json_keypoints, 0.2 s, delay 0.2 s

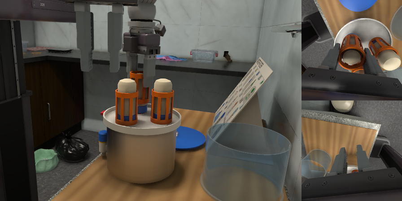R 470 -388 328, 0 -1 -100, -94 -33 0, 26. L 407 -47 237, 0 1 -100, 87 -49 0, 54. Base. Camera 636 -704 375, -28 92 -27, 95 30 4
{"right": {"points": [469.5, -387.6, 448.2, 491.4, -380.6, 328.2, 448.4, -395.8, 328.1]}, "left": {"points": [406.9, -47.8, 356.6, 439.5, -65.3, 236.5, 374.7, -29.1, 236.7]}, "base": [0.0, 0.0, 0.000]}

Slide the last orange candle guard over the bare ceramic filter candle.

{"right": {"points": [469.7, -387.4, 448.1, 491.6, -380.4, 328.2, 448.6, -395.7, 328.1]}, "left": {"points": [406.6, -48.4, 343.5, 437.3, -64.9, 223.5, 376.2, -30.6, 223.6]}, "base": [-0.1, -0.1, 0.000]}
